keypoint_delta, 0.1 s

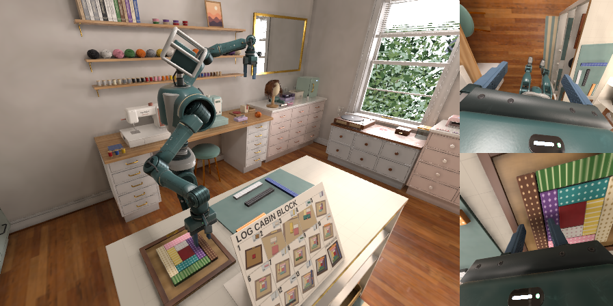R -107 663 576, 0 100 0, -78 0 -62, 45. L 130 170 1474, 0 100 0, 41 0 -91, 110. Base. Camera 1555, 0 45 89, 100 0 0

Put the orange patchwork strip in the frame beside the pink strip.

R516488508495500506505500494 L500500500 B500500500
